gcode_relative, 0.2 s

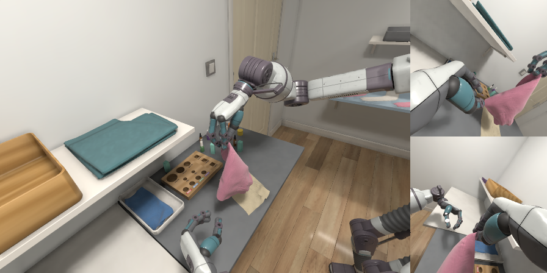R 738 126 383, 12 24 -96, 60 76 26, 0, tips 18 49 153, 30 60 154, 5 61 154. L 748 286 204, -20 -95 -23, -98 21 -3, 16, tips 21 -40 153, 30 -76 154, 6 -76 154. Base. Camera 625 607 755, 28 -78 -57, -96 -28 -9

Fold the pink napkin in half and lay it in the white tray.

T1 G91 G1 X-0.1 Y2.4 Z3.5 A-1.1 B-0.6 C1.1 S0.2
T2 G91 G1 X-1.3 Y4.6 Z-4.0 A-4.0 B1.8 C-0.3 S21.8
T2 M100 (thumb) -0.1 1.0 -0.2
T2 M100 (index) 0.1 -1.3 -0.2
T2 M100 (middle) 0.0 -0.9 -0.3
